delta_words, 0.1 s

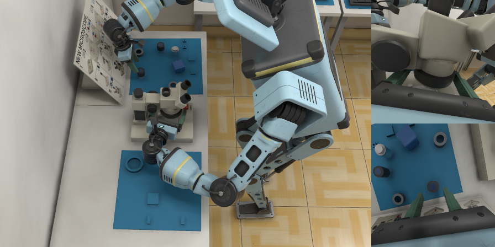R -198 1501 1275, 31 95 -1, -2 0 -100, 49. L -47 1476 1030, 30 8 95, 95 3 -30, 99. Base. Camera 1585, 1 84 55, 100 -1 0

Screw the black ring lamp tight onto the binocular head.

R right 0 L right 1 cw 8 close 4 B500500500
